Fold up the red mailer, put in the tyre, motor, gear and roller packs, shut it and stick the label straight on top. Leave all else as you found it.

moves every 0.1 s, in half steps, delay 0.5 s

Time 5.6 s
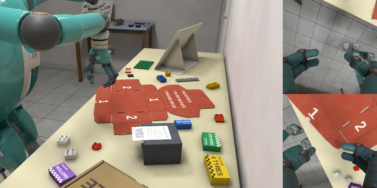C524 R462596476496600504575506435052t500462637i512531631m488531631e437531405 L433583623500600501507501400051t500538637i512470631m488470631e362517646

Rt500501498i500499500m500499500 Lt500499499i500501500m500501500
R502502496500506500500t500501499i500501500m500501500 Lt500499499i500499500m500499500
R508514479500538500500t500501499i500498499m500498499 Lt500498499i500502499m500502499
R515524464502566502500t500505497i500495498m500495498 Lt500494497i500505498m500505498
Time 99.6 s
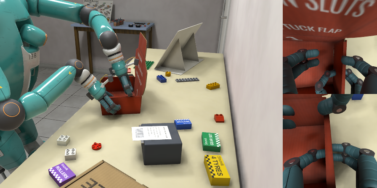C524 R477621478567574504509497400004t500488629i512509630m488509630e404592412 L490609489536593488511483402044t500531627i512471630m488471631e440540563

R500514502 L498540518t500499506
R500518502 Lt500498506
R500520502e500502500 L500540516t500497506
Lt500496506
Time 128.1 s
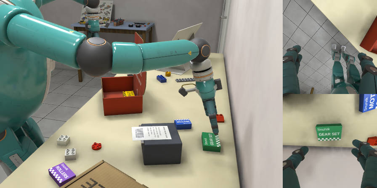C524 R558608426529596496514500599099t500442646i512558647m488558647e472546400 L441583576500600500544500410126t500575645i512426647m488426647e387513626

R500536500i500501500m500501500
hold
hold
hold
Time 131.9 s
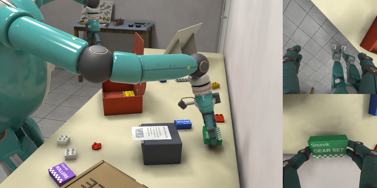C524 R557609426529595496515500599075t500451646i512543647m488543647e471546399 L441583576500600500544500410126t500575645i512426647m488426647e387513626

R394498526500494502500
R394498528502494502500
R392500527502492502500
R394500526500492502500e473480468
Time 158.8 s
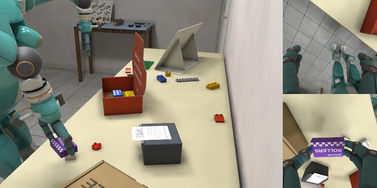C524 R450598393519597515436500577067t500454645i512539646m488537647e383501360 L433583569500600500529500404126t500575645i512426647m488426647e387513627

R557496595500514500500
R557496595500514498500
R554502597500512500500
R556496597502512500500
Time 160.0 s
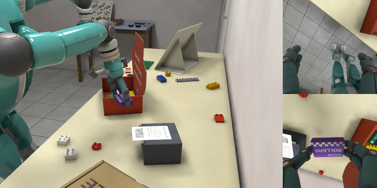C524 R485595455522597509462500592067t500454645i512539646m488537647e434542390 L433583568500600500529500404126t500575645i512426647m488426647e387513627

R497508611500512498500
R497508611500512500500
R498506607500512500500e512496605
R497504573502508500500e507494570
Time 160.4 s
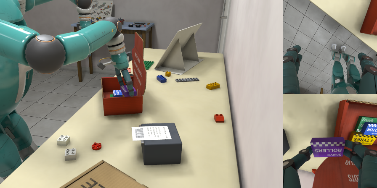C524 R487596479523597507471500596067t500454645i512539646m488537647e444545410 L433583568500600500529500404126t500575645i512426647m488426647e387513627

R499502528502504500500
hold
hold
hold
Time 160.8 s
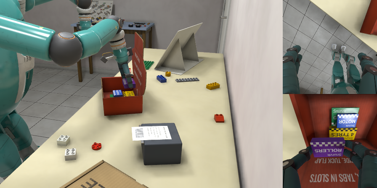C524 R487598505524597504482501598067t500454645i512539646m488537647e448546433 L433583568500600500529500404126t500575645i512426647m488426647e388513627

hold
hold
hold
R502500498
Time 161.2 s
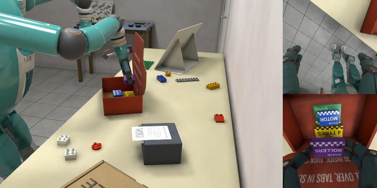C524 R487598509524597504484500599067t500454645i512539646m488537647e448546437 L433583568500600500529500404126t500575645i512426647m488426647e387513627

hold
hold
hold
R498528500 Lt500492501i500507500m500507500
R498556502 Lt500487501i500512500m500512500
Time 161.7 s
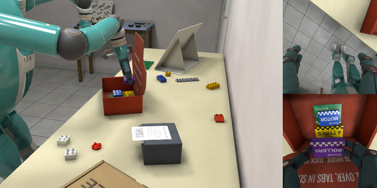C524 R487598509524597504484500599067t500454645i512539646m488537647e448546436 L433583568500600500529500404126t500575645i512426647m488426647e387513627

R498568502 Lt500488500
R500560502 Lt500491499i500510499m500510499
R500546500 Lt500494499i500510499m500510499
R500530500 Lt500495500i500511500m500511500
R500514500 Lt500495500i500512500m500512500
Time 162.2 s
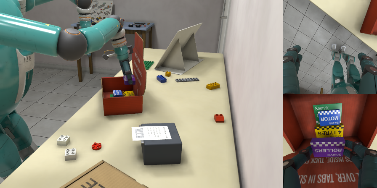C524 R487602509523597504484500599067t500454645i512539646m488537647e447549437 L433583568500600500529500404125t500571646i512430647m488430647e387513627

Lt500494500i500512500m500512500
Lt500492500i500512500m500512500
Lt500492500i500512500m500512500
Lt500491500i500512500m500512500
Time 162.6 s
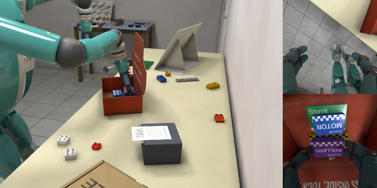C524 R487614509524597504484500599067t500454645i512539646m488537647e446554438 L433583568500600500529500404098t500559645i512444647m488444647e387513627

Lt500491500i500512500m500512500
Lt500491500i500512500m500512500
Lt500491500i500505500m500505500
Lt500489500i500505500m500505500
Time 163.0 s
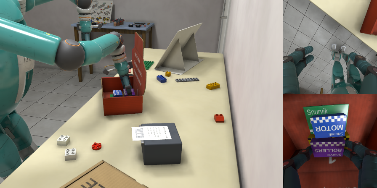C524 R487615509524597504484500599067t500454645i512539646m488537647e445554437 L433583568500600500529500404078t500552646i512457647m488457647e387513627

Lt500488500
Lt500498500
Rt500509500m500488498 Lt500491498i500509498m500509498
Rt500504500i500499500m500494499 Lt500498500i500502500m500502500
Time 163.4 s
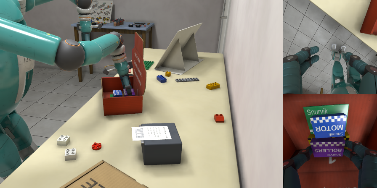C524 R487615509524597504484499599067t500454645i512539646m488537647e445554437 L433583568500600500529500404054t500542646i512471647m488471647e387513627

Rt500499500i500501500m500501500 Lt500489497i500506498m500506498
Rt500498500i500502500m500502500 Lt500499501i500496501m500496501
Rt500497500i500503500m500503500
Rt500497500i500505500m500504500
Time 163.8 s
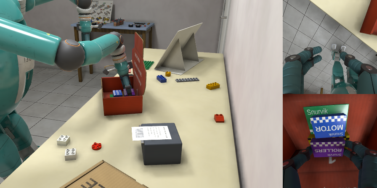C524 R487615509524597504484499599067t500454645i512539646m488537647e445554437 L433583568500600500529500404040t500532645i512475647m488475647e387513627

Rt500495500i500510500m500510500
Rt500497500i500511500
Rt500501500i500510500
hold
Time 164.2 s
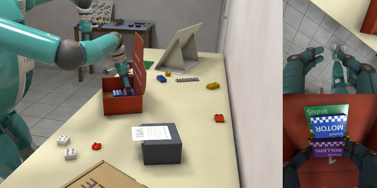C524 R487615509524597504484500599070t500452645i512539646m488539647e445554437 L433583568500600500529500404031t500525644i512477646m488477646e387513627

Ri500500501
Ri500498500
hold
R500480500i500498500
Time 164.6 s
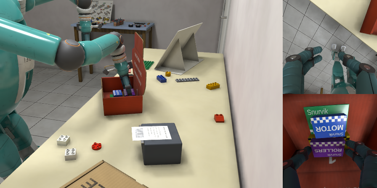C524 R487615509524597504484500599083t500448646i512548646m488547647e445554437 L433583568500600500529500404036t500528646i512474647m488474647e387513627

R500450500
R492432497
R480432496
R467436495
R457440494
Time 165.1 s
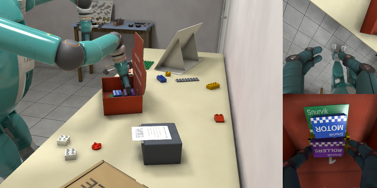C524 R487613509524597504484500599082t500450645i512549646m488549647e446554437 L433583568500600500529500404036t500528646i512474647m488474647e387513627

R465460493
R483484496
hold
hold
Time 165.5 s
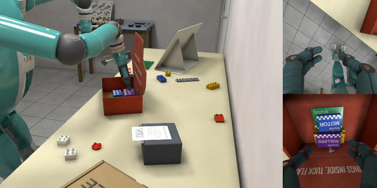C524 R483599508524597504484500599081t500450645i512549646m488549647e448548435 L433583568500600500529500404036t500528646i512474647m488474647e387513627

R500500500500504502500i500499500 L508498499498496502500
R489500489507526509500t500508500i500490500m500492499 L542482494484474520500
R478502478516552517500t500511500i500488500m500489499e494518475 L579468486469452537500
R475506472520564520500t500511500i500488500m500489500e491526465 L601460482462440546500
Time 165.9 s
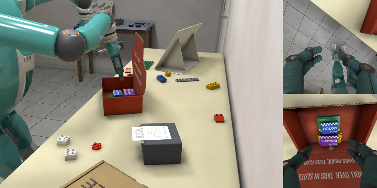C524 R478593507524597504484500599081t500450645i512549646m488549647e448546433 L433583568500600500529500404036t500528646i512474647m488474647e387513627

R475506472520566522500t500507500i500488500m500488500e488530463 L601460482462438546500
R471506473520566522500t500511500i500488500m500488500 L599460484462438544500
R471504471520568522500t500511500i500494500m500489500 L597458485458438542500
R473504470520566522500t500506500i500495500m500495500 L593458483453440535500
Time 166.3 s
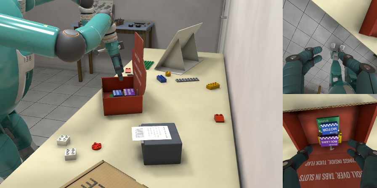C524 R476593506520598505497496600074t500454646i512545647m488545647e447548431 L438581568491599492541496409036t500528646i512474647m488474647e394515624

R473506472520566522500t500505500i500496500m500496500 L589458481450440527500
R471506473520566522500t500505499i500495499m500497499 L584454478446438519500
R471504473520566522500t500503500i500498500m500498500 L580452474443436514500
R471504471520566522500t500506498i500496499m500496499 L580452472441436510500
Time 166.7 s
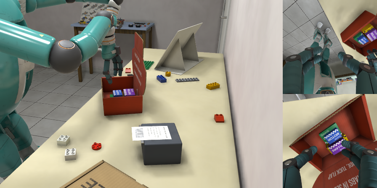C524 R470595500509599513546484587048t500466646i512531647m488531647e444555422 L459572563471585455579495439036t500528646i512474647m488474647e408521615

R473506472518562520500t500499500i500500501m500500501 L574456473444440507500
R482504484511538513500 L545474484466462505500
R493502495505514506500 L516490494488484501500
Ri500501500
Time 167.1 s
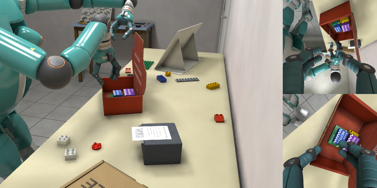C524 R464595494502597525584484551036t500473645i512526646m488526646e437564412 L478562556486555417598497482036t500528646i512474647m488474647e411529612

L500502500500500500500
hold
hold
R501514506500500498500t500503501i500495500m500495500 L500506484t500495500i500505500m500505500
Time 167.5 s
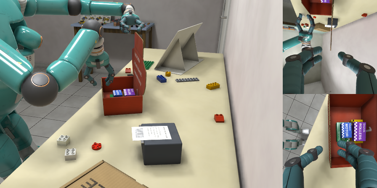C524 R459596490502594535598491517035t500474645i512526647m488526647e432570406 L491553551515526405599502516036t500528646i512474647m488474647e408535615

R501530512502500496500t500504501m500494500 L505510465
R501538514501498494500t500505500i500495500m500494500 L506512457500500498500t500494500i500506500m500505500
R503536514501498494500t500506500i500494500m500494500 L506510459t500494500i500506500m500506500
R504536516501500494500t500506500i500494500m500494500 L506512459t500494500i500506500m500505500
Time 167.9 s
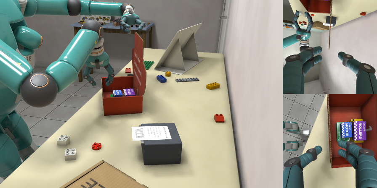C524 R459596490502594535598492517036t500473645i512526647m488526647e432570406 L491553551516526405599502517036t500528646i512474647m488474647e408535615

R503536514501500492500t500505500m500494500 L506512459t500494500i500506500m500506500
R501534514501500488500t500506500i500494500m500494500 L506512459500498498500t500494500i500506500m500506500
R499530512503500488500t500506500i500494500m500494500 L504510463t500495500i500506500m500506500
R499518506501500492500t500506500i500494500m500494500 L502506478t500495500i500506500m500506500
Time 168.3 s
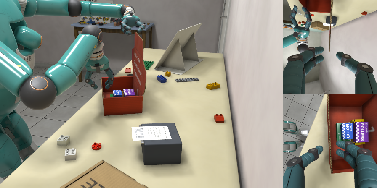C524 R460602493505593536598488518027t500477646i512521647m488521647e430573407 L492555544516526405599501517026t500522646i512479647m488479647e410537613

R500506502t500506500i500494500m500494500 Lt500495500i500506500m500506500
Rt500506500i500494500m500494500 Lt500495500i500506500m500506500
Rt500500499i500494499m500494499 Lt500495500i500506500m500506500
Rt500503499i500498499m500497499 Lt500499499i500502499m500501499
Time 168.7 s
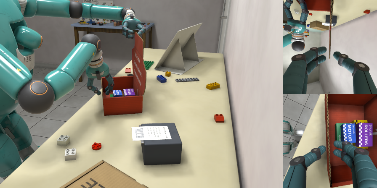C524 R460610496511592537597482517014t500484646i512515647m488514647e427577408 L493558536517525405598500518012t500515646i512486647m488485647e412539611

Rt500511494i500493496m500493496 L498502500501500494500t500490495i500508496m500507496e498492502
R500502500t500521489i500487493m500487493 L484506498508500461500t500481489i500515492m500514492e476504522
R500504500t500525486i500482491m500483491 L467512495515500428500t500475485i500519489m500518490
R498506500m500483491 L461520496516498412500m500516492
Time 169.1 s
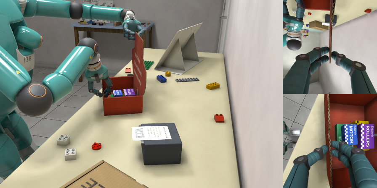C524 R460611496513592537596479517001t500489646i512508647m488507647e427577408 L494558534517525405598500518001t500510646i512492648m488492647e412539610

L463528496517498408500i500520489m500514493
Rt500522488i500482491 L470536497517498408500
L476544498519498408500m500512494
Rt500521488 L482550502519498406500
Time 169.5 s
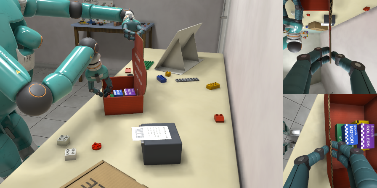C524 R460612496513592537596479517000t500491645i512507646m488505646e427577408 L492559533522525406596480517000t500509645i512493647m488495645e407541614

L488548501517498408500
L494550503517498408500
L501548506517498406500
L509548507517498406500e487590427
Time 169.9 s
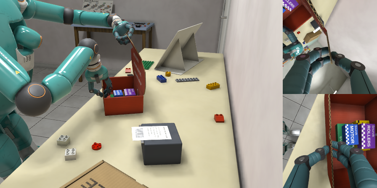C524 R460612496513592537596479517000t500492644i512507646m488505646e426578408 L484562532537516408562422512000t500509645i512493646m488496645e395555619

L517546508517498408500
L521540510516498412500
L523534510514498420500
L517522506509498451500
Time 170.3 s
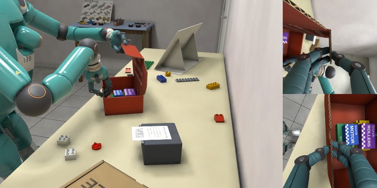C524 R460612496513592537596479517000t500492644i512507646m488505646e427578408 L481571531542499409498400500000t500509645i512494646m488495645e387578609

L505508506503498488500
L490490505494500537500
L482474502485502578500
L480462500481502598500
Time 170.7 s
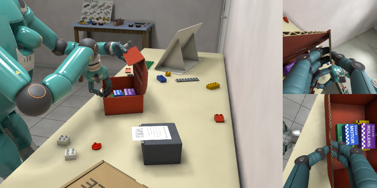C524 R460612496513592537596479517000t500492644i512507646m488505646e427578408 L484579532536483408437423489000t500508645i512493646m488495645e391589594

L484458500482502604500
L494456501482502604500
Rm500482490 L500458504481500598500e527388568
L502474504488498561500
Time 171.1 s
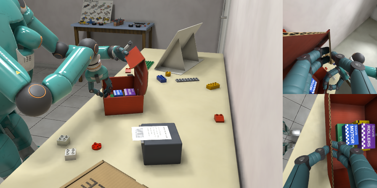C524 R460612496513592537596479517000t500492644i512507646m488505646e427578408 L484577531538487409449415491000t500508645i512493646m488495645e388587598

L502492504496500524500
hold
hold
Rt500516492i500486493m500486493 Lt500482490i500514493m500512495
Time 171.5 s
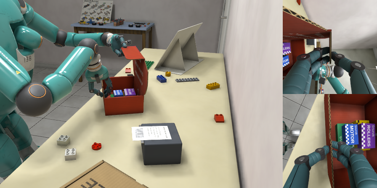C524 R460612496513592537596479517000t500492644i512507646m488505646e427577408 L482569531541505409520402503000t500508645i512494646m488494646e390568615

Rt500506498i500495498m500495498 Lt500494497i500505498m500504498
Rt500499500i500501500m500501500 Lt500501500i500499500m500499500
Rt500498500i500502500m500502500 Lt500502500i500498500m500498500
Rt500497500i500503500m500503500 Lt500503500i500497500m500497500
